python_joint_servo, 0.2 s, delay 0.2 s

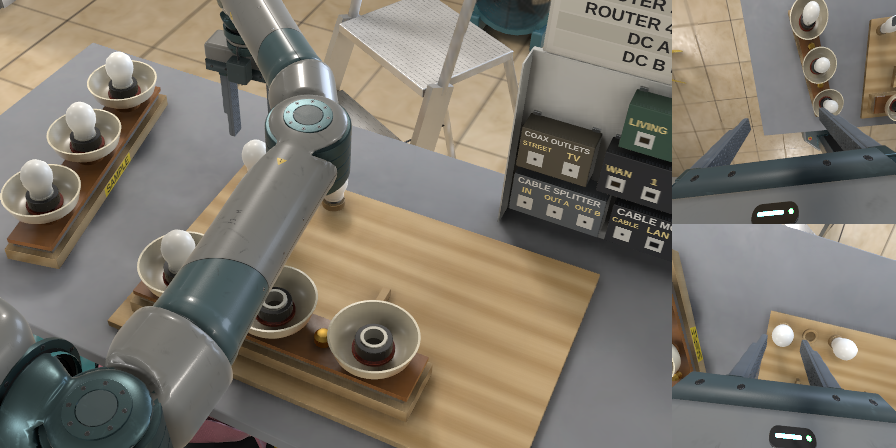R joints 94 3 -87 51 -89 95 -135, 751 -3 975, -1 0 -100, 5 -100 0, 62. L joints -28 135 37 90 129 -90 25, 564 410 1205, 0 0 -100, 0 -100 0, 128. Torso joints 663. Base. Camera -264 -633 1917, 65 31 -70, 43 -90 -1
right.servo_j([1.635, 0.056, -1.517, 0.889, -1.554, 1.658, -2.362])
right.gripper.move(0.062)
left.servo_j([-0.486, 2.360, 0.639, 1.569, 2.247, -1.565, 0.436])
left.gripper.move(0.128)
torso.move(0.663)
base.move(0.000, 0.000, 0.000)

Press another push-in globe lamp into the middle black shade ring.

right.servo_j([1.627, 0.055, -1.521, 0.891, -1.560, 1.648, -2.358])
left.servo_j([-0.487, 2.360, 0.639, 1.568, 2.247, -1.565, 0.435])
